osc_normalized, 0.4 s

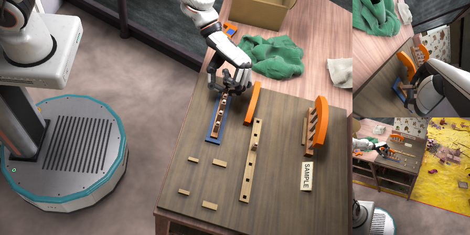R 712 -133 66, -8 -59 -81, 97 -23 7, 3, tips 24 48 154, 26 83 157, 9 62 105, -14 57 94, -30 55 85. Base. Camera 554 -720 838, 1 54 -84, 100 6 5

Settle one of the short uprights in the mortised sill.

[-0.004, -0.021, -0.024, 0.087, 0.013, 0.001, 0.99, 0.000, 0.012, 0.001, 0.005, -0.018, -0.009, 0.000, 0.000, 0.000, 0.000, 0.000, 0.000, 0.000, 0.000, 0.000, 0.000, 0.000, 0.000]
